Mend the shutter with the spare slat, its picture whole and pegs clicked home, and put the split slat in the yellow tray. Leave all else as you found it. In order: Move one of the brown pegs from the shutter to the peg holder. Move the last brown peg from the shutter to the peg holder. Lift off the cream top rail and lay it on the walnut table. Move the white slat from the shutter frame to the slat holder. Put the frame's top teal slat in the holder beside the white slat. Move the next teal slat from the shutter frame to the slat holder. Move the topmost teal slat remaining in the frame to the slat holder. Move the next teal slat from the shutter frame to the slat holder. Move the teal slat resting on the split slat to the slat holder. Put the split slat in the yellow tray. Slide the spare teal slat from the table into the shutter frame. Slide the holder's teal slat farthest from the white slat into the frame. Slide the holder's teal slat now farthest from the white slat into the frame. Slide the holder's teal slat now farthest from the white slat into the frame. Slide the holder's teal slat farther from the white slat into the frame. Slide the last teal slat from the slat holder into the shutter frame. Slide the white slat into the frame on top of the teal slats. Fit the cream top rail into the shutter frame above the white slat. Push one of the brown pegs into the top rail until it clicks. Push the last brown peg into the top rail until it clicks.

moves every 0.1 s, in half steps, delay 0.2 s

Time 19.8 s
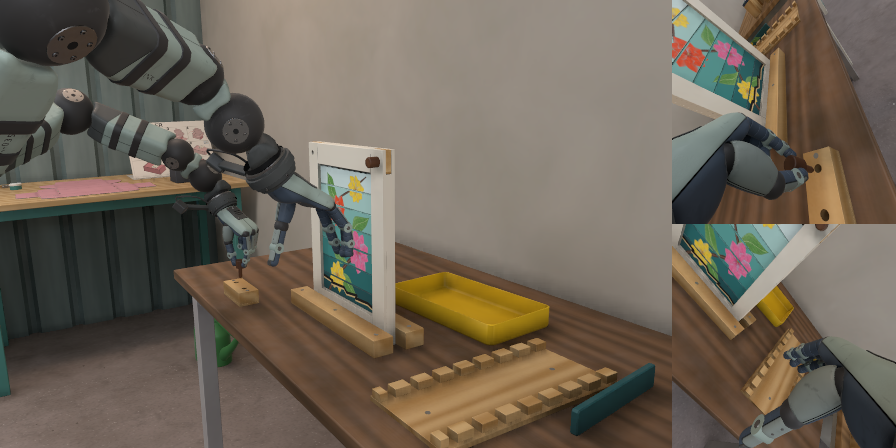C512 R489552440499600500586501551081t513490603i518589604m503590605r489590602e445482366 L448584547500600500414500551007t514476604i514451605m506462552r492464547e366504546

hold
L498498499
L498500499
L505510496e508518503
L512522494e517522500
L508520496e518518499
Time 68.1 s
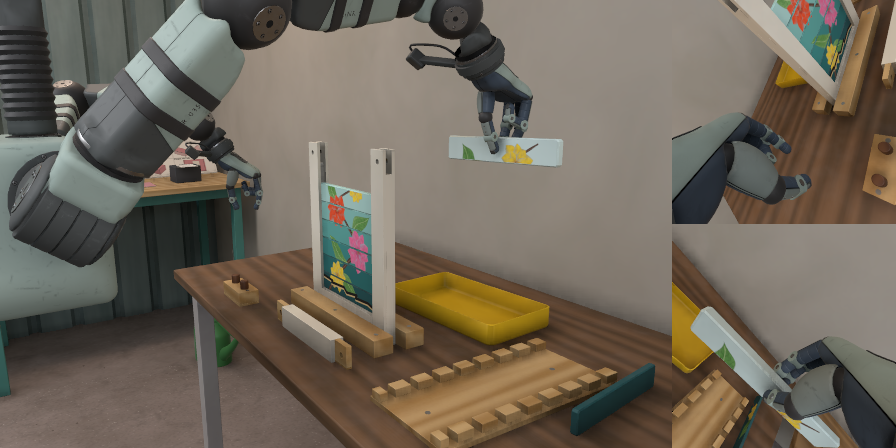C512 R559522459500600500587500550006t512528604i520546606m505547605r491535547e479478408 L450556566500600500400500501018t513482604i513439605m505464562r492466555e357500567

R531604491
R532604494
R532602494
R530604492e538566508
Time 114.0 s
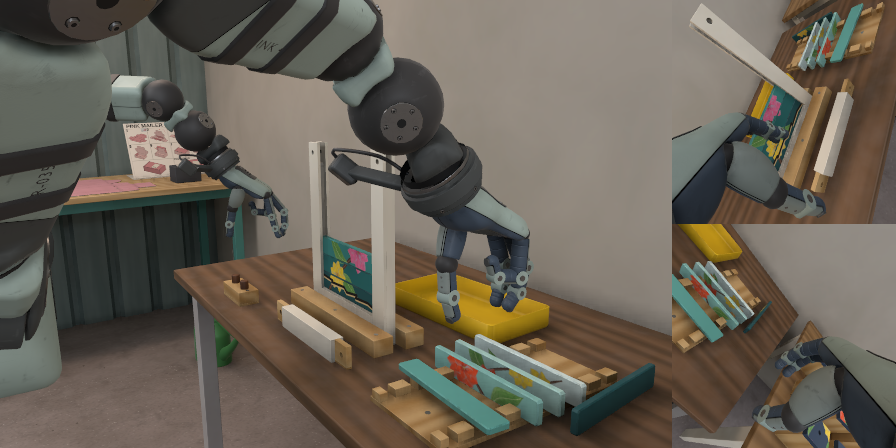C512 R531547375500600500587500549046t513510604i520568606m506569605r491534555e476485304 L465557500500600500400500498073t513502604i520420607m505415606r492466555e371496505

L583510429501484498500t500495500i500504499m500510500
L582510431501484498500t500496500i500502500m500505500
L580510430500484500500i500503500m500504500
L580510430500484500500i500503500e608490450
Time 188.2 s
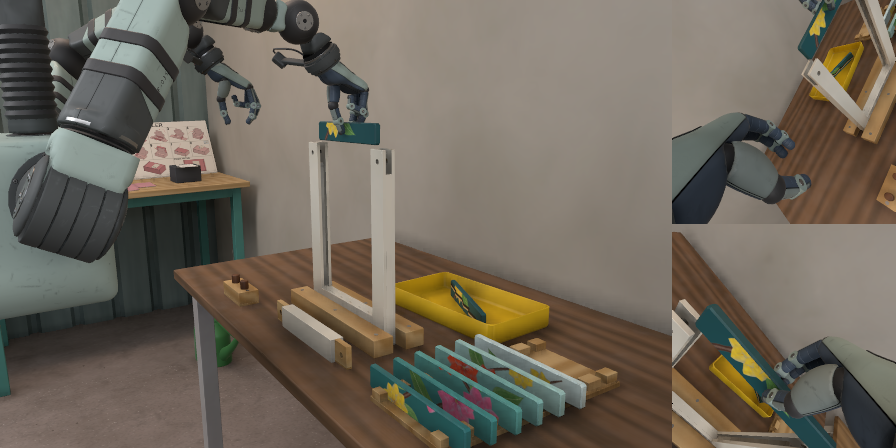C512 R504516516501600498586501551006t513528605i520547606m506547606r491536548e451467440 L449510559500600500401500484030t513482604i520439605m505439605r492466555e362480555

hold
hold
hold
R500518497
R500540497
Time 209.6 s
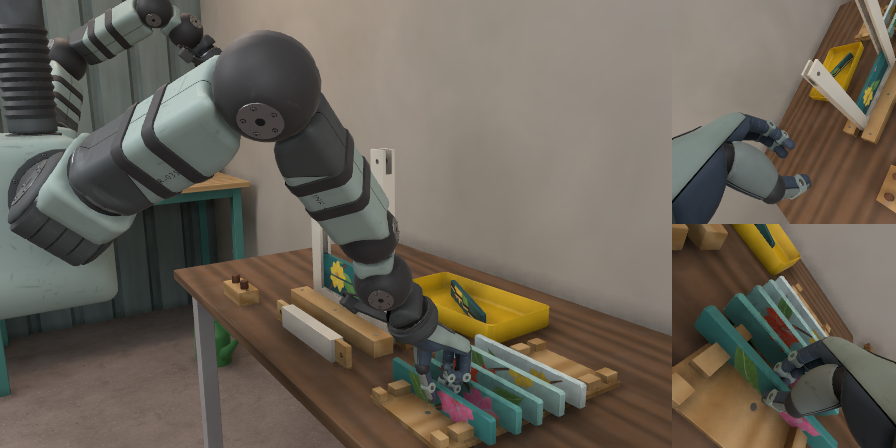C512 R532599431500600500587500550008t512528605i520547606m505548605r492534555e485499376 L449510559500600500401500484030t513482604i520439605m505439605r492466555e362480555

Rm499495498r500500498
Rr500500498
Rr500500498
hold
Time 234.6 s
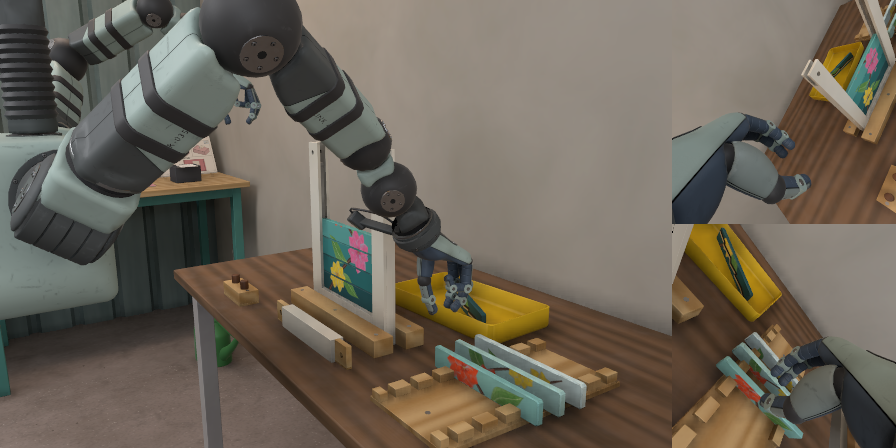C512 R538575446500600500587500549019t513523604i520555605m505555605r492534555e482486387 L449510559500600500401500484030t513482604i520439605m505439605r492466555e362480555

R519568487
R504562495
R497552500
R497542500
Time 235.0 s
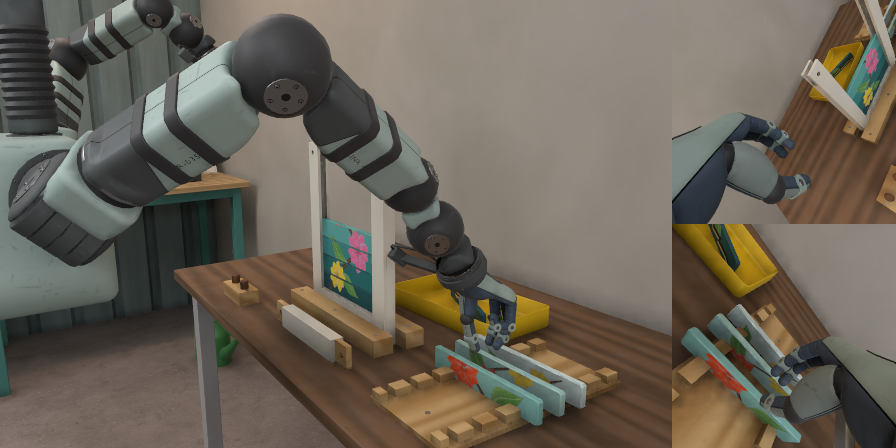C512 R549587440500600500587500550019t513523604i520555605m505555605r492534555e488495388 L449510559500600500401500484030t513482604i520439605m505439605r492466555e362480555

R497524500
hold
hold
hold
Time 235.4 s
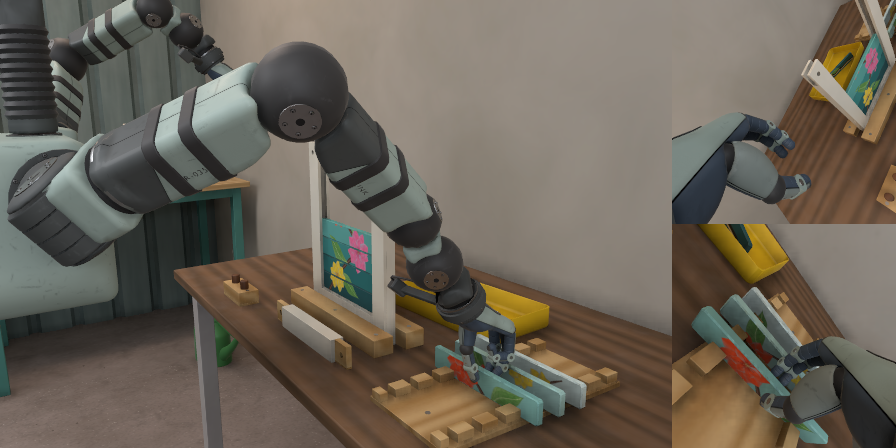C512 R549597440500600500587500549019t513523604i520555605m505555605r492534555e491500389 L449510559500600500401500484030t513482604i520439605m505439605r492466555e362480555

hold
hold
R497498500
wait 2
R497498500
hold
Rt500501500i500498500m500498500
R500502500t500505500i500495500m500495500
R500504503i500495500m500495500
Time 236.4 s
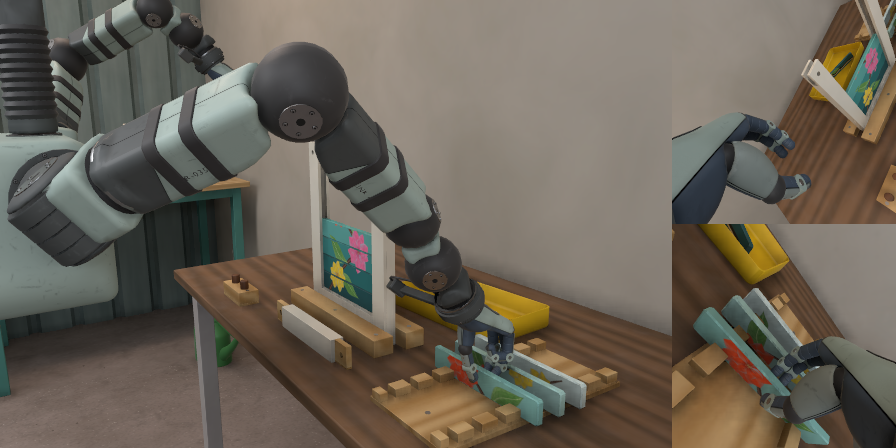C512 R549597440500600500587500549019t513523604i520555605m505555605r492534555e491500390 L449510559500600500401500484030t513482604i520439605m505439605r492466555e362480555

R500506503t500504500i500494500m500495500
R500506503t500504500i500494500m500495500
R499506502t500504500i500494500m500495500
R497506500t499500500i500498500m500498500
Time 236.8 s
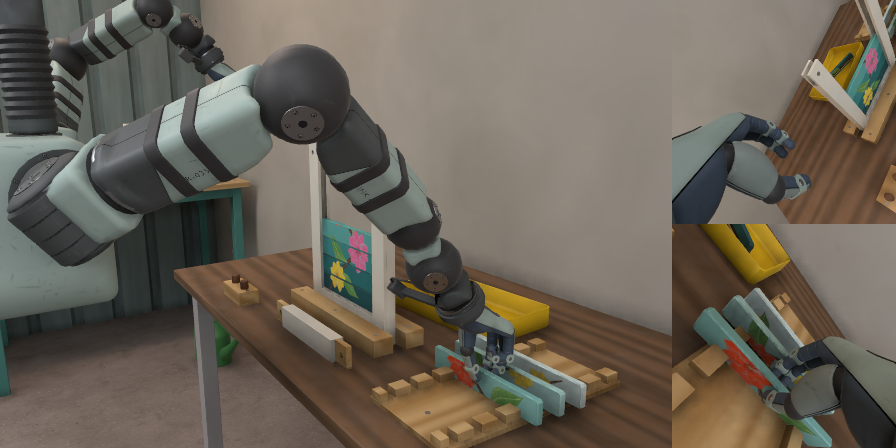C512 R549598441500600500587500549010t513528604i520550606m505550606r492534555e492500390 L449510559500600500401500484030t513482604i520439605m505439605r492466555e362480555

Rt500505498i499497498m500498498r500500499
R498502499t501508497i499496498m500497498r500500497
hold
Rt501508498i499495499m500496499
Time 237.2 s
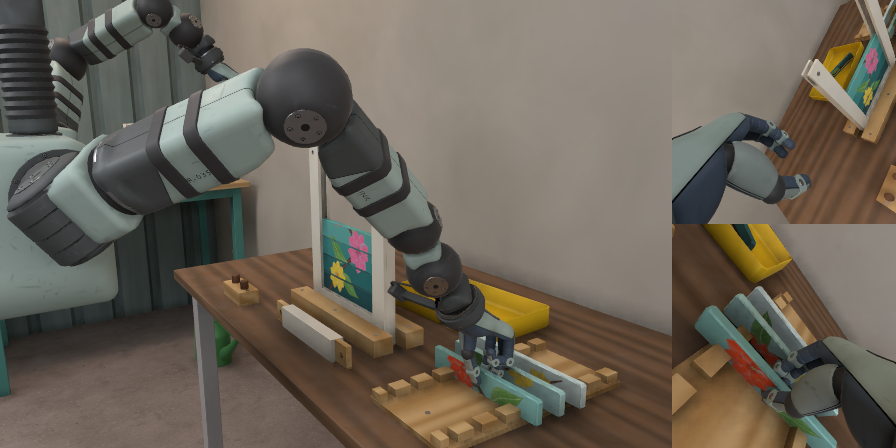C512 R549599441500600500587500549007t512528605i520548606m505548606r492534555e492501391 L449510559500600500401500484030t513482604i520439605m505439605r492466555e362480555

Rr500500498
Rr500500498
Rr500500498
hold
Rr500501498
hold
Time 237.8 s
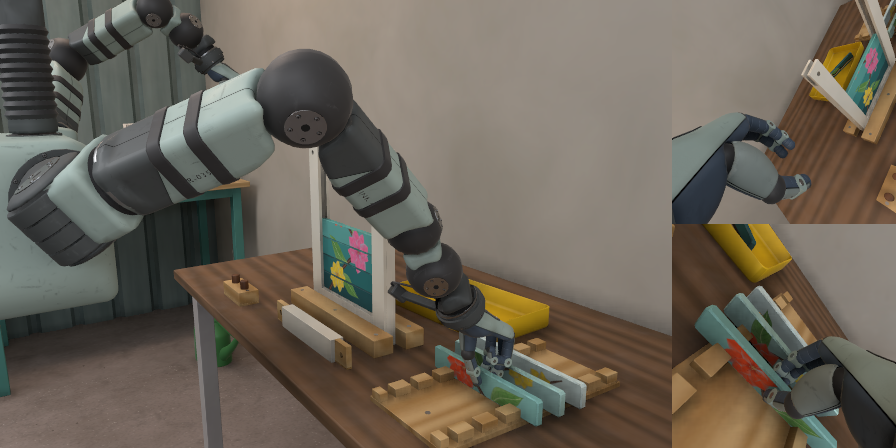C512 R549599441500600500587500549006t512529604i520547606m505548606r492534551e492501391 L449510559500600500401500484030t513482604i520439605m505439605r492466555e362480555

hold
hold
R497502498t502508498r500501499
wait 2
R498476499
R498446499
R497414500e475458484
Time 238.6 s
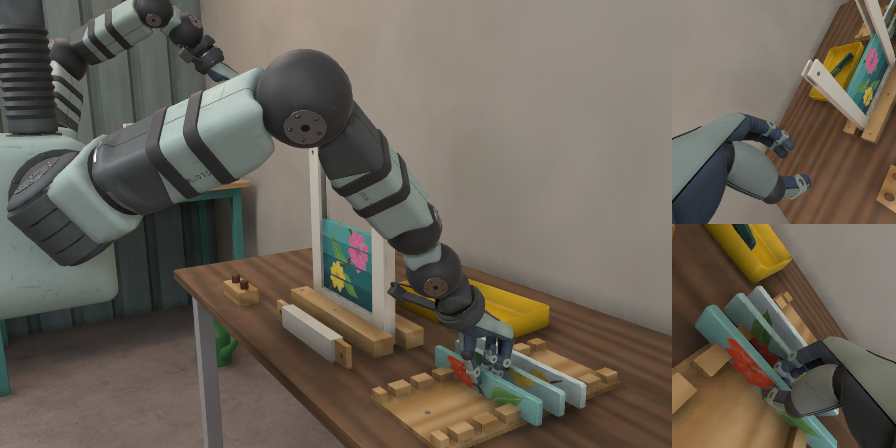C512 R549599441500600500587500549006t513529605i520548606m505548606r492536548e492501391 L449510559500600500401500484030t513482604i520439605m505439605r492466555e362480555

R494396501e469452482
R492386507
R492386511
R488386516
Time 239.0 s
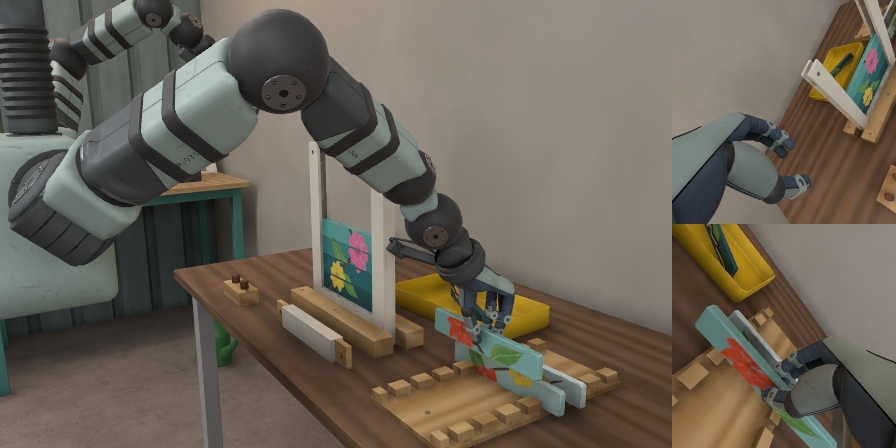C512 R549580441501600500587500549006t513529605i520547606m505548606r492536548e487493387 L449510559500600500401500484030t513482604i520439605m505439605r492466555e362480555

R484386518
R483388520
R482388521502500501500
R482386521
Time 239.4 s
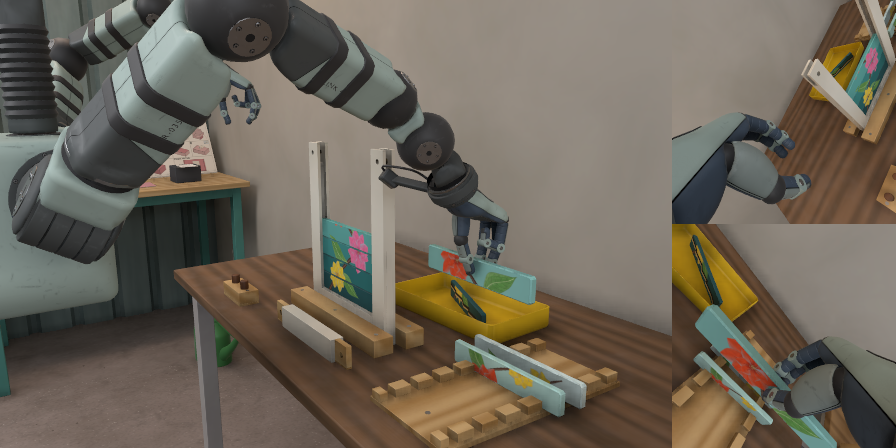C512 R546556445501600500587500549006t513529605i520547606m505548606r492536548e478481387 L449510559500600500401500484030t513482604i520439605m505439605r492466555e362480555

R483388520
R482390524
R478394531
R469402546
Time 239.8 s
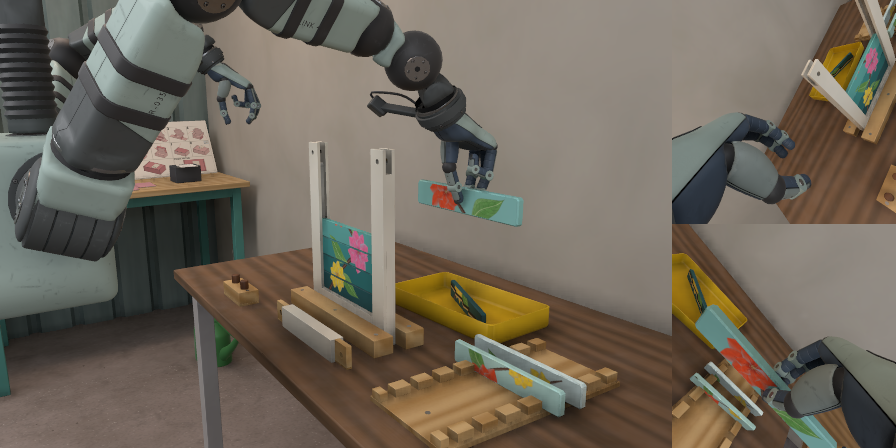C512 R543532450500600500587500549006t513529605i520547606m505548606r492536548e469472390 L449510559500600500401500484030t513482604i520439605m505439605r492466555e362480555

R458414561
R452438576e480482555
R446458587
R443480592
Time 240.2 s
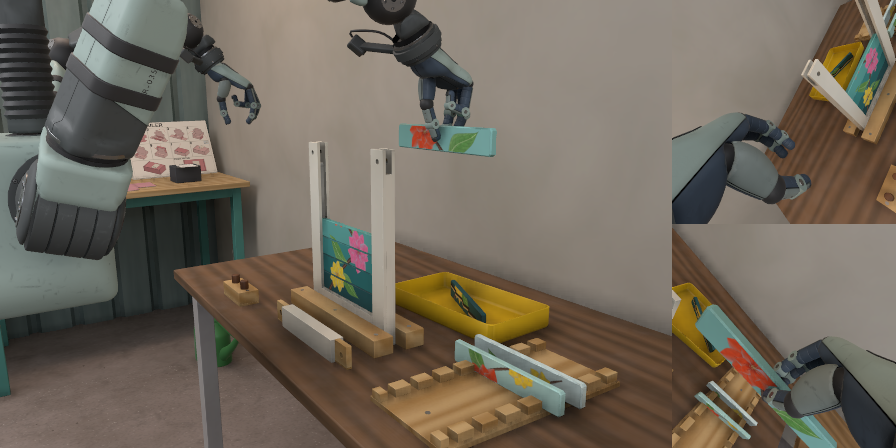C512 R536513461500600500587500549006t513529605i520547606m505548606r492536548e462465399 L449510559500600500401500484030t513482604i520439605m505439605r492466555e362480555

R443492595
R442496596
R440496595
R440498595
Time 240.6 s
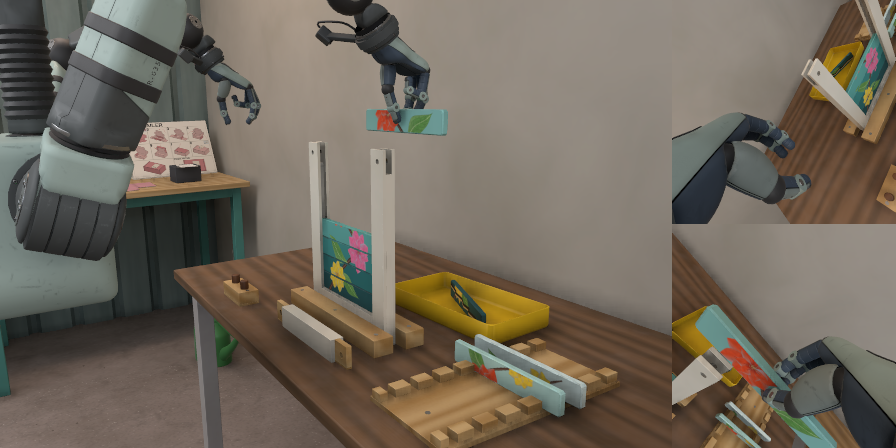C512 R524509481500600499587500549006t513529605i520547606m505548606r492536548e458463411 L449510559500600500401500484030t513482604i520439605m505439605r492466555e362480555

R443500595
R444502593
R449506587
R462514566
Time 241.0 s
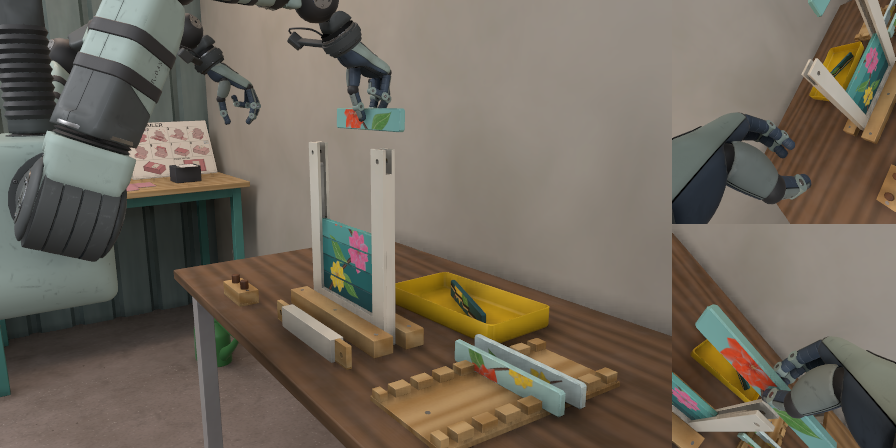C512 R511509502500600499587500549006t513529605i520547606m505548606r492536548e453463427 L449510559500600500401500484030t513482604i520439605m505439605r492466555e362480555

R475520544503500500500
R489512519
R496504502
hold
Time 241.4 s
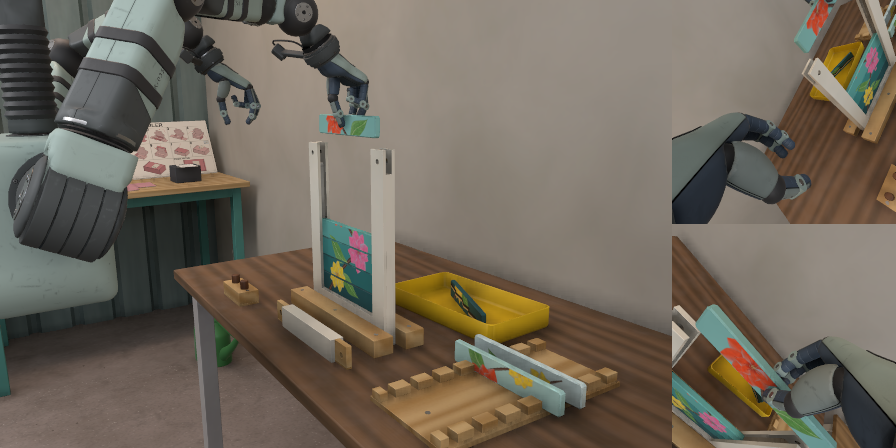C512 R504513516500600500587500549006t513529605i520547606m505548606r492536548e449466439 L449510559500600499401500484030t513482604i520439605m505439605r492466555e362480554

hold
hold
hold
R501498496
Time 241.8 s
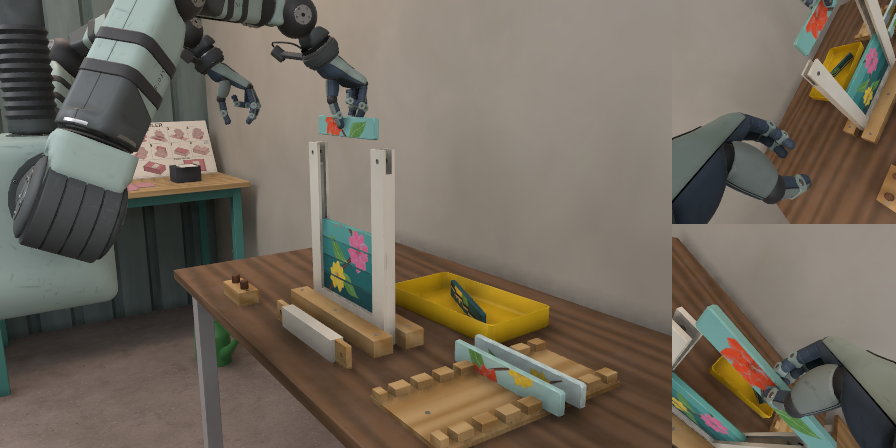C512 R504513516500600500587500549006t513529605i520547606m505548606r492536548e449466439 L449510559500600500401500484030t513482604i520439605m505439605r492466555e362480554

R500498493
hold
hold
hold
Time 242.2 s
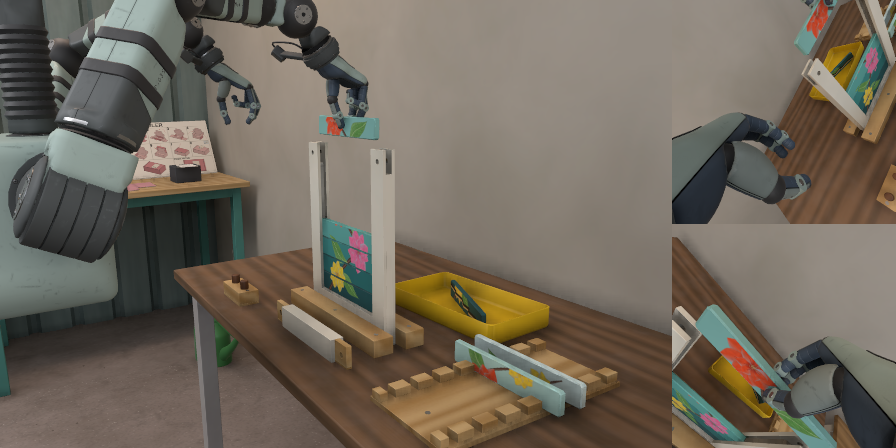C512 R504513516500600500587500549006t513529605i520547606m505548606r492536548e450466439 L449510559500600500401500484030t513482604i520439605m505439605r492466555e362480555

R498504499
R500510500500498497500
R500512500
R500510497500496497500
hold
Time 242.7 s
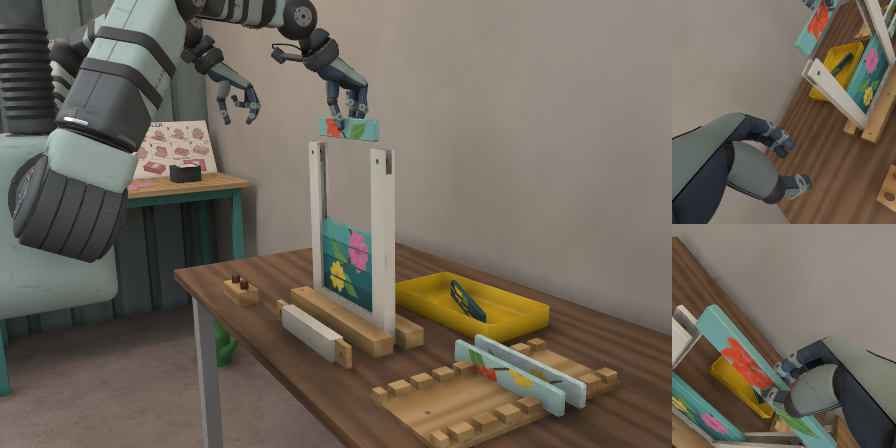C512 R504514516501600500587499550006t513529605i520547606m505548606r492536548e450466439 L449510559500600500401500484030t513482604i520439605m505439605r492466555e362480555

R500500497
hold
hold
R498498496500502500500
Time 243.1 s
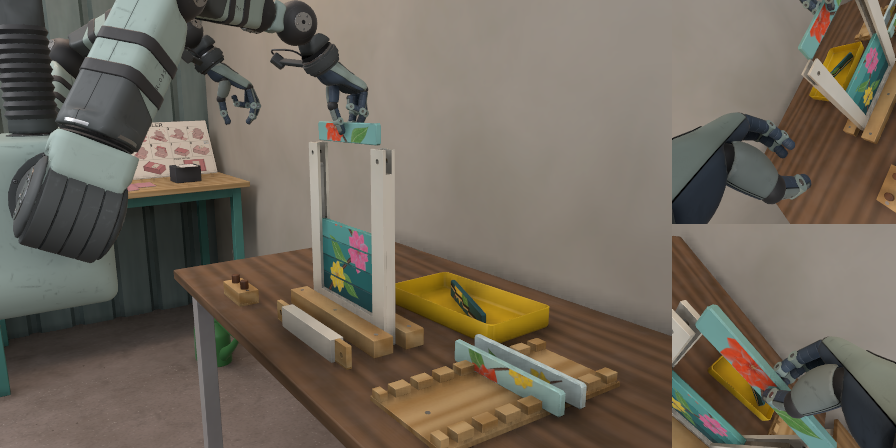C512 R504516516502600500586499551006t513529605i520547606m505548606r492536548e450466439 L449510559500600500401500484030t513482604i520439605m505439605r492466555e362480555

R499498494
R499500494
R500502497
R500506497
